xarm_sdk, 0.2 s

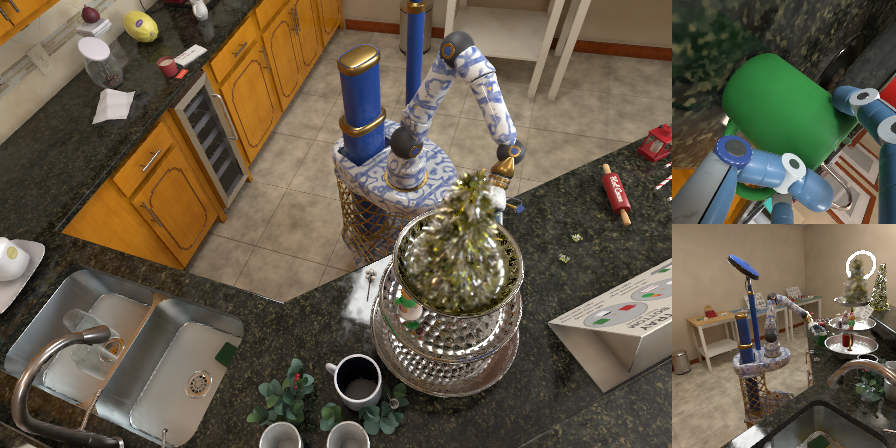R 457 -125 65, 26 -77 -59, 19 -56 81, 66, tips 0 23 101, 43 23 151, -45 24 150. Base. Camera 800 -768 1110, -51 30 -81, 63 76 -12
arm.set_servo_cartesian([457.0, -125.4, 64.7, 125.9, 0.0, 18.7])
arm.set_gripper_position(395)
arm.move_thumb(0.0, 22.6, 101.0)
arm.move_index(43.2, 23.2, 150.8)
arm.move_middle(-45.5, 24.0, 150.4)
base.move(0.0, 0.0, 0.0)

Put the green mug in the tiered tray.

arm.set_servo_cartesian([457.4, -126.1, 65.4, 126.0, 0.0, 18.7])
arm.set_gripper_position(305)
arm.move_thumb(0.0, 22.5, 101.0)
arm.move_index(32.5, 19.6, 150.3)
arm.move_middle(-34.8, 20.5, 150.1)
